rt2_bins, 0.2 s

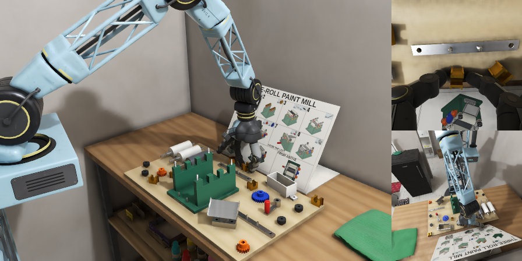R 755 56 40, 1 0 -100, -10 99 0, 30, tips 0 -28 176, 30 125 157, 0 25 178, -30 125 157. Base. Camera 84 -971 720, 39 83 -41, 89 -45 -6

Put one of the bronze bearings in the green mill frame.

0 128 128 128 128 128 128 220 128 129 128 128 128 128 128 126 128 128 128 128 128 128 128
